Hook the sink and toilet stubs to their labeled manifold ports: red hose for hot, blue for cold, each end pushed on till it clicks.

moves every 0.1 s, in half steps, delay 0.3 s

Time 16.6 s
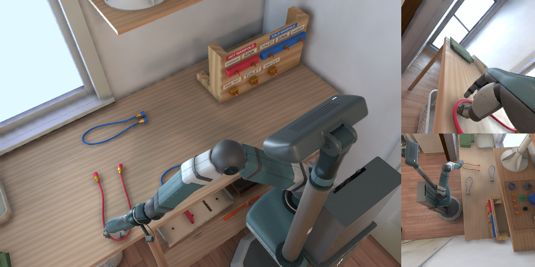C553 R405817375466594497406466491011t515528624i516565625m506544574e508713390

R493470501t500502500
Rt500503499
R497498501
hold
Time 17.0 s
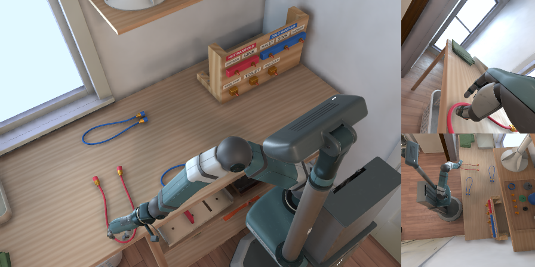C553 R407812374467594496406467490013t515526625i516565625m506544574e512708389

hold
hold
R505492503
R512486511500502500500
R526480532501504498500
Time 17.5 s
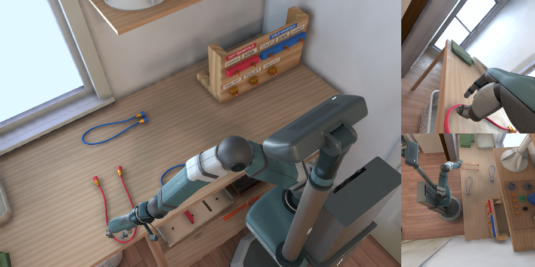C553 R407812374467594496406467490011t515528624i516565625m506544574e512708389

R540480553501508498500
R550482572501512498500
R556490586500514496500
R558496592501516494500
